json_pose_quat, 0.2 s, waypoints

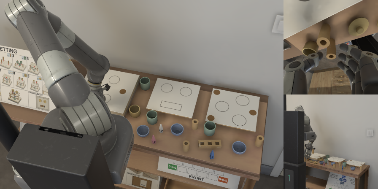R 351 200 91, -35 21 -91, -50 -87 0, 44, tips 0 -35 176, 30 33 178, 0 33 178, -30 33 178. Camera -404 -336 1302, 60 21 -77, 25 -97 -7
{"arm": {"position": [0.351, 0.200, 0.091], "rotation": [0.055, -0.945, 0.253, 0.202], "gripper": 0.044, "thumb": [0.000, -0.035, 0.176], "index": [0.030, 0.033, 0.178], "middle": [0.000, 0.033, 0.178], "ring": [-0.030, 0.033, 0.178]}}

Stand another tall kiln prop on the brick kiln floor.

{"arm": {"position": [0.351, 0.200, 0.082], "gripper": 0.045, "index": [0.030, 0.032, 0.178], "ring": [-0.030, 0.032, 0.178]}}
